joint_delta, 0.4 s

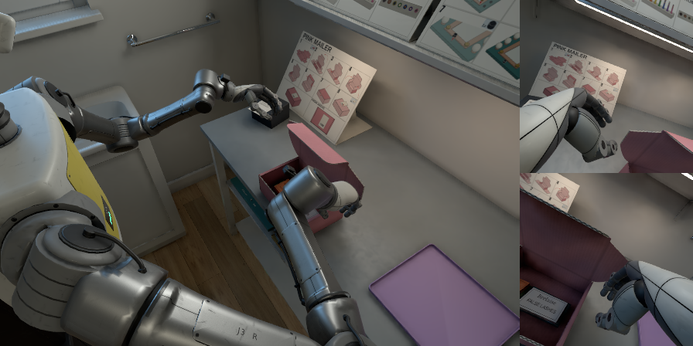R joints 47 53 -65 122 25 -74 88, 617 -156 936, 4 15 -99, 100 -7 3, 31, tips 15 27 134, 25 74 135, 7 75 135, -11 76 131. L joints 17 37 -15 116 36 -54 77, 678 228 1003, 30 -76 -58, -93 -36 0, 33, tips 15 -26 134, 25 -75 135, 7 -75 136, -11 -75 131. Torso joints 772. Base. Camera 212 -546 1637, 32 63 -71, 86 -51 -7

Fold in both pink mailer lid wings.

R411574606504531650559501t500499500i500500500m500500500r500500500 L500500500500499499500501t500500500i500500500m500501500r500501500 B500500500
